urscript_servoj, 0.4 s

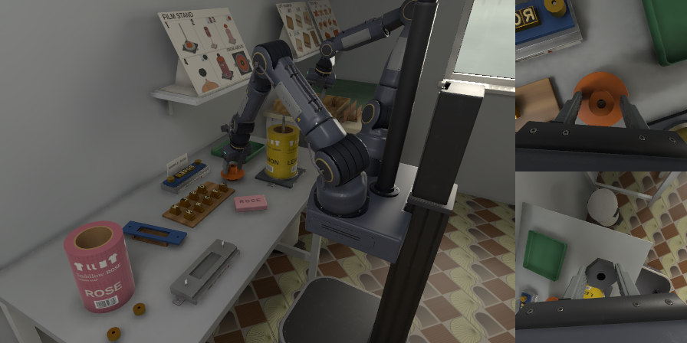R joints 42 -6 32 118 -25 50 -115, 374 -332 272, 25 -10 -96, -88 -44 -19, 44. L joints -27 57 -14 95 -22 18 19, 543 29 46, 30 -10 -95, -33 -94 0, 60. Torso joints 543. Base. Camera -169 988 689, 46 -75 -48, -85 -53 2
servoj([0.7400, -0.1109, 0.5603, 2.0523, -0.4316, 0.8759, -2.0097]) # right
rq_move(154) # right
servoj([-0.4762, 1.0011, -0.2494, 1.6507, -0.3888, 0.3110, 0.3276]) # left
rq_move(115) # left
set_torso([0.543])
set_base([0.000, 0.000, 0.0000])

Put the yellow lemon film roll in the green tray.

servoj([0.7400, -0.1126, 0.5600, 2.0531, -0.4308, 0.8758, -2.0105]) # right
rq_move(176) # right
servoj([-0.4986, 0.9236, -0.2497, 1.6965, -0.3866, 0.3464, 0.3251]) # left
set_base([0.000, 0.000, -0.0001])
